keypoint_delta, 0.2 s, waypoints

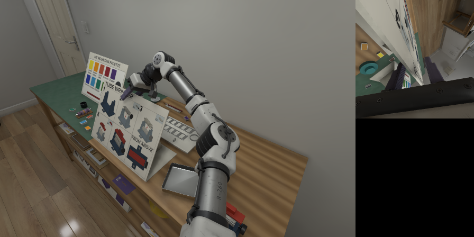R -209 376 655, -71 70 7, -56 -50 -67, 44. Base. Head 0 37. Camera 618, 0 60 80, 100 0 0

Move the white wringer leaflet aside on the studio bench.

R500500500478480474523520527
